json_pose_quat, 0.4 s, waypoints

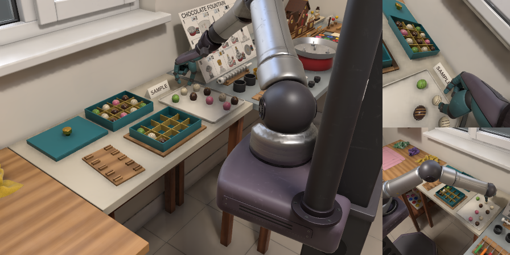R 569 -426 820, 6 -4 -100, 96 27 5, 13, tips 15 27 125, 15 67 126, 6 43 74, -10 40 66, -21 39 60. Camera -114 718 1430, 42 -74 -52, -86 -50 2
{"arm": {"position": [0.569, -0.426, 0.820], "rotation": [0.036, 0.603, 0.797, 0.005], "gripper": 0.013, "thumb": [0.015, 0.027, 0.125], "index": [0.015, 0.067, 0.126], "middle": [0.006, 0.043, 0.074], "ring": [-0.010, 0.040, 0.066], "little": [-0.021, 0.039, 0.060]}}

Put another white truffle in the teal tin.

{"arm": {"position": [0.569, -0.426, 0.792], "gripper": 0.014, "thumb": [0.015, 0.026, 0.125], "middle": [0.006, 0.044, 0.074], "little": [-0.022, 0.039, 0.059]}}
